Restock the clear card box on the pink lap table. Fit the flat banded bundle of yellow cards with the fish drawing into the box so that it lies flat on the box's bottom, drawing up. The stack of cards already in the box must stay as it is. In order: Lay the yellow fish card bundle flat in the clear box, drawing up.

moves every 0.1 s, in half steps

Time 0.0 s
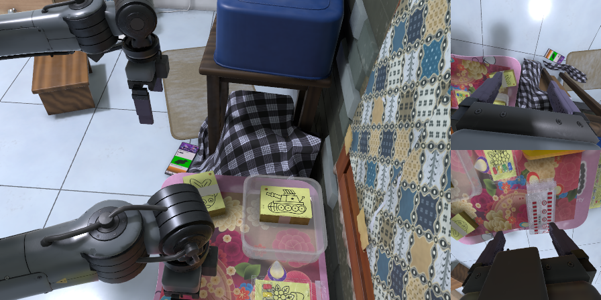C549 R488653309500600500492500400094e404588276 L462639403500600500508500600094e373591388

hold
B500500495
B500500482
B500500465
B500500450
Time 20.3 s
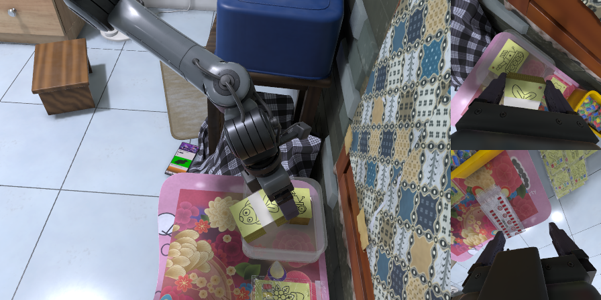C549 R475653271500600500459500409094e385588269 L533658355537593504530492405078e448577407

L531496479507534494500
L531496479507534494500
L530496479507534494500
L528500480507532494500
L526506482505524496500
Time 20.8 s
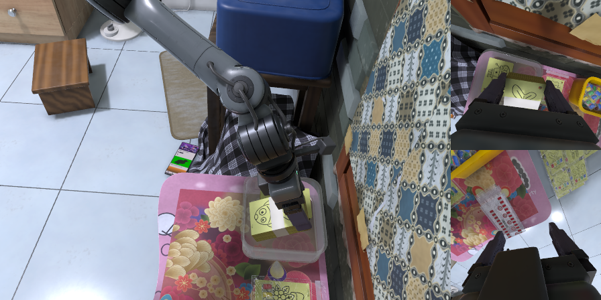C549 R475653271500600500459500409094e385588269 L541658349543590497498498400078e456573405

L523508487504514499500
L514506492
hold
hold
L499498502
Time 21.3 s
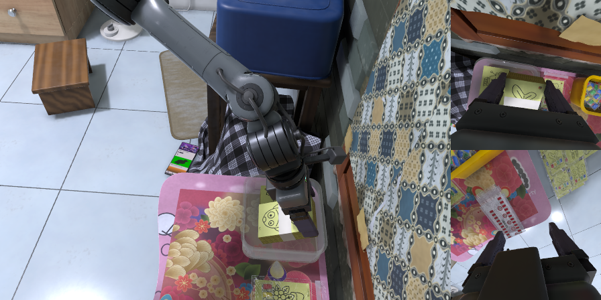C549 R475653271500600500459500409094e385588269 L544659348543590496491500400078e459572402

hold
hold
L501512502
L500526506
L500538506
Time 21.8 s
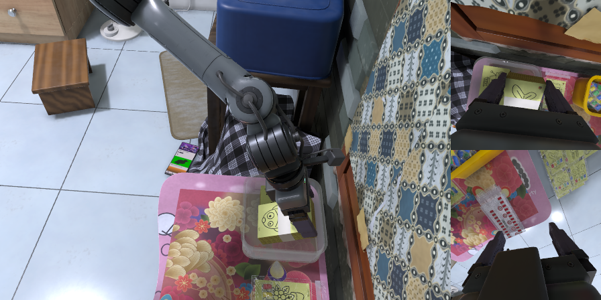C549 R475653271500600500459500409094e385588269 L545662348543590496492500400078e459572401

L501544502
L499544498
L499542498
L500534500
L501522502
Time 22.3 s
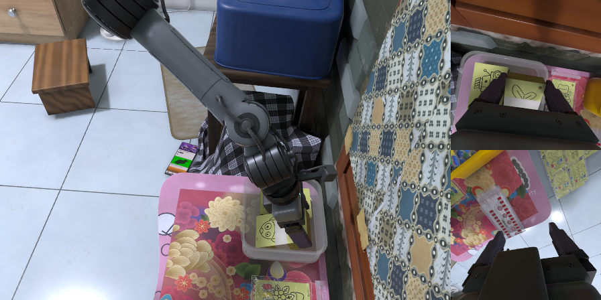C549 R475653271500600500459500409094e385588269 L544674349543590496491500400078e460573393

L501512502
L500506500
hold
hold
L500500500
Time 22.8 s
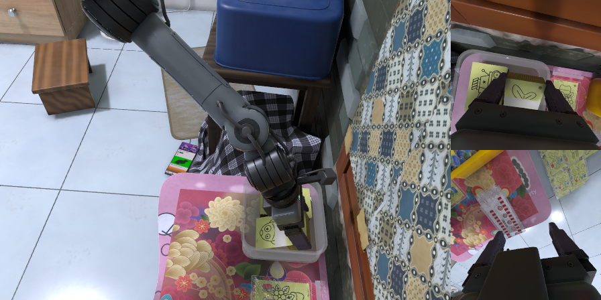C549 R475653271500600500459500409094e385588269 L545676349543590496491500400078e460574391

hold
L500502500500500500517
hold
hold
hold
hold
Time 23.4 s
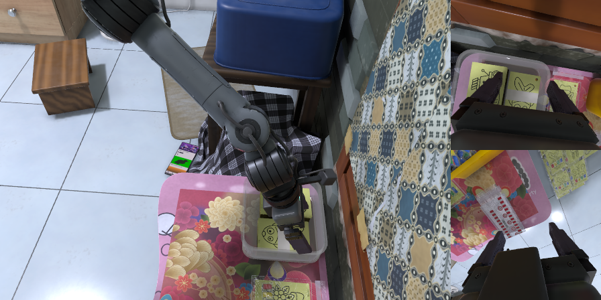C549 R475653271500600500459500409094e385588269 L545676349543590496492500400094e460573391

hold
L500496500
L498478501
L494456502
L486438502
